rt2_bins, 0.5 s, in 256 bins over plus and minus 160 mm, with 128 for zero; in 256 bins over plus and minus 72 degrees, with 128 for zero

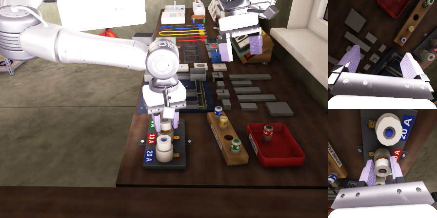R 544 75 69, 0 0 -100, -3 -100 0, 34. L 459 332 188, 32 5 -95, 16 -99 0, 94. Base. Camera 1066 -76 454, -81 23 -53, 30 95 -4

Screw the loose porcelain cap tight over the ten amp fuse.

0 127 127 128 128 128 26 255 128 128 128 128 128 128 0 128 128 128
